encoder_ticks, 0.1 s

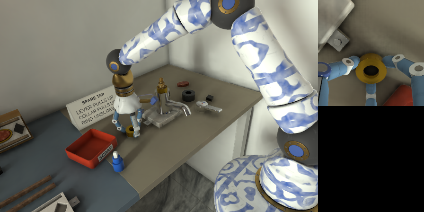R joints 0 32 30 93 -18 60 -70, 518 176 18, 0 0 -100, -26 97 -1, 43, tips 0 -29 146, 25 15 146, -26 15 146. Torso joints 395. Base. Camera -7 458 473, 67 -52 -53, -66 -75 -9
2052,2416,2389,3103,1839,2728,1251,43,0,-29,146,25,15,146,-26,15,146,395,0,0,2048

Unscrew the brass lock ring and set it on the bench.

2051,2418,2387,3105,1837,2722,1252,28,0,-10,138,3,2,135,-3,1,135,395,0,0,2048
